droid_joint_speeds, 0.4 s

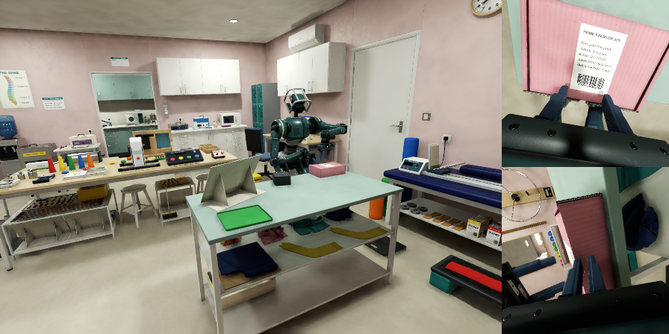R joints 8 15 -67 120 -53 -85 -22, 388 -33 66, 94 -8 -34, -34 3 -94, 11. L joints 87 13 -91 87 87 -87 69, 457 -5 120, 1 -1 -100, -9 -100 1, 57. Torso joints 363. Base. Camera 2034 -1395 609, -88 39 -26, 42 91 -5

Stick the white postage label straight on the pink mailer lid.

[-0.14, 1.03, 0.22, 0.57, 0.26, 0.53, 0.31, 0.57, 0.18, 0.51, 0.15, 0.33, 0.17, -0.21, -0.19, 0.19, 0.002, 0.000, 0.000, 0.000]
